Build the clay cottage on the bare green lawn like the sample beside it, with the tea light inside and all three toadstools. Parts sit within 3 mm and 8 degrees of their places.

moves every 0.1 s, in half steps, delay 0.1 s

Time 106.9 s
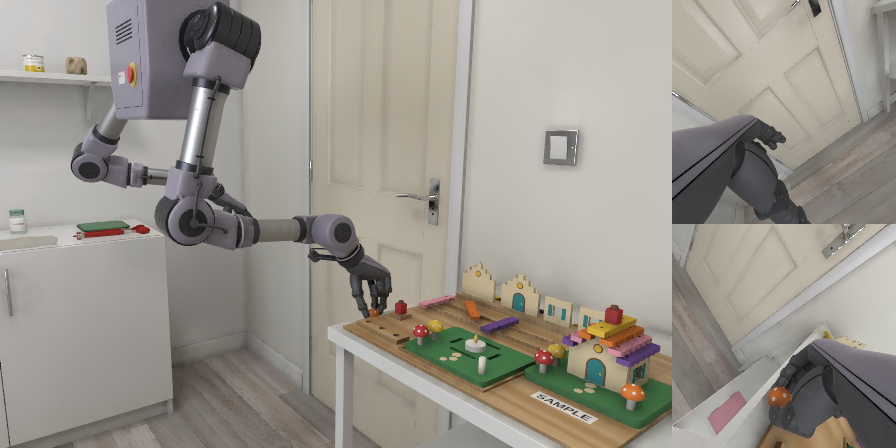C510 R519603534517596479564506576024t515527624i522566625m505566625r489540563l473538557e425542491 L416585665499600500419500442096t515512623i526395624m505394625r484394622l460398603e328524609

Rr500500497l500500498
R497502500
R497498500r500501497l500501498
R497490497501502502500
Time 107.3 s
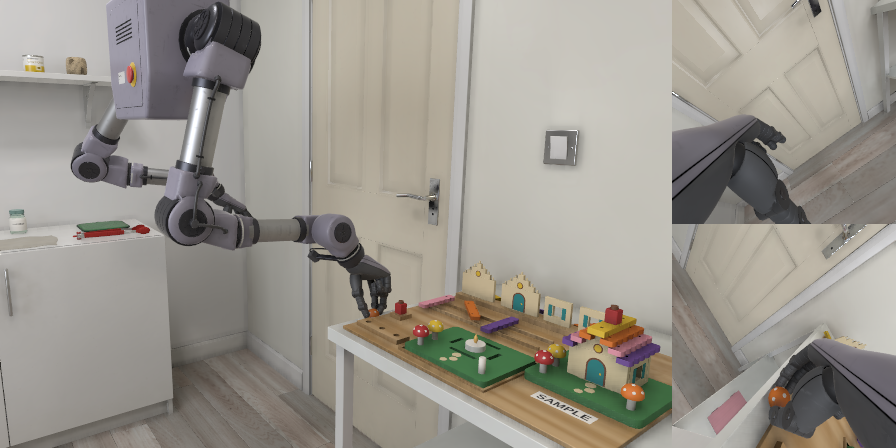C510 R519603534517596478564506576024t515527624i522566625m505566625r489540560l473538555e425542491 L416585665499600500419500442096t515512623i526395624m505394625r484394622l460398603e328524609

R504472483504500502500
R512456464507500505500r500501498l500501498
R523446431513500510500
R529444407519500513500
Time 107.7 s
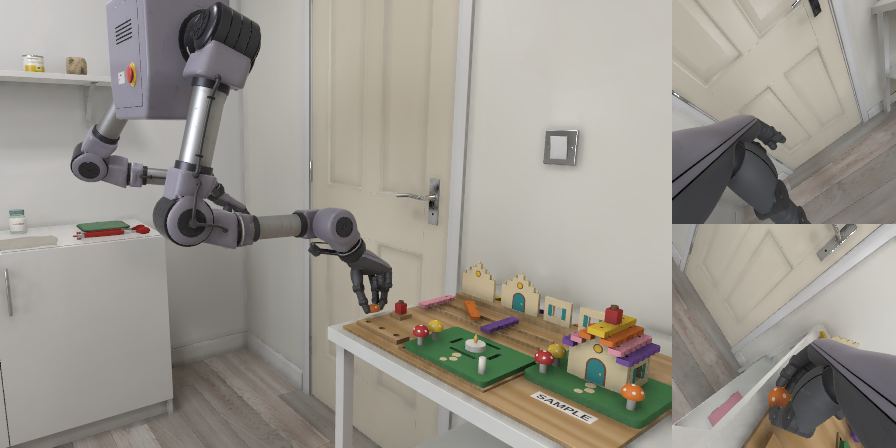C510 R520598531515597481564505576024t515527624i522566625m505566625r488541557l473539553e426541486 L416585666499600500419500442096t515512623i526395624m505394625r484394622l460398603e328524609

R531448400520500514500
R529454405520500514500
R526460416517500514500
R522466429513500510500
